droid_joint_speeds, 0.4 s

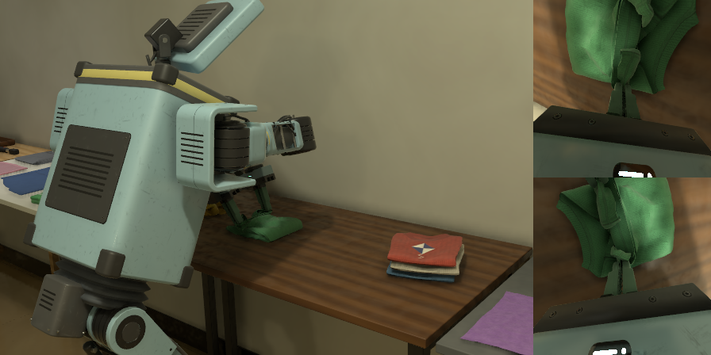R joints 111 -7 -106 100 75 -100 108, 370 36 826, 24 -35 -91, -4 -93 35, 4. L joints 98 28 -84 96 -98 69 -114, 501 36 828, 0 -36 -93, 0 93 -36, 3. Torso joints 404. Base. Camera -860 -1195 1408, 72 65 -26, 66 -75 -5

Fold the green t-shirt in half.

[-0.03, -0.05, -0.03, -0.06, -0.01, -0.02, 0.00, 0.94, -0.04, 0.03, 0.01, 0.00, 0.01, -0.05, -0.05, 1.00, 0.000, 0.000, 0.000, 0.000]
